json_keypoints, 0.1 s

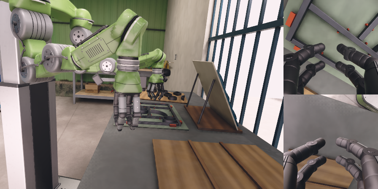R 522 -384 126, 0 0 -100, -47 88 0, 17, tips 18 -16 147, 18 17 147, -18 16 146, -18 -16 146. L 550 252 65, 2 0 -100, -72 -70 -2, 19, tips 18 17 147, 18 -18 147, -18 -18 147, -18 17 146. Base. Camera 639 -847 314, -16 97 -21, 98 17 7
{"right": {"points": [522.3, -384.2, 245.5, 530.5, -400.1, 125.4, 513.2, -367.4, 125.6], "thumb": [18.4, -16.4, 146.6], "index": [18.4, 16.6, 146.8], "middle": [-18.4, 16.5, 146.4], "ring": [-18.4, -16.4, 146.5]}, "left": {"points": [547.2, 251.8, 184.9, 536.0, 238.0, 64.6, 564.0, 265.3, 65.2], "thumb": [17.9, 17.5, 147.0], "index": [18.4, -17.7, 146.7], "middle": [-18.4, -17.8, 146.8], "ring": [-18.4, 17.2, 146.4]}, "base": [0.0, 0.0, 0.000]}

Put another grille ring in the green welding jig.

{"right": {"points": [522.3, -384.1, 245.7, 530.5, -400.1, 125.6, 513.3, -367.4, 125.8], "thumb": [18.4, -16.5, 146.6], "index": [18.4, 16.9, 147.1], "middle": [-18.4, 16.1, 146.6], "ring": [-18.4, -16.7, 146.5]}, "left": {"points": [530.1, 309.7, 184.3, 516.9, 297.4, 64.0, 547.3, 322.8, 64.6], "thumb": [17.9, 17.7, 147.0], "index": [18.4, -18.4, 146.6], "middle": [-18.4, -18.3, 147.0], "ring": [-18.4, 17.4, 146.5]}, "base": [0.0, 0.1, 0.000]}
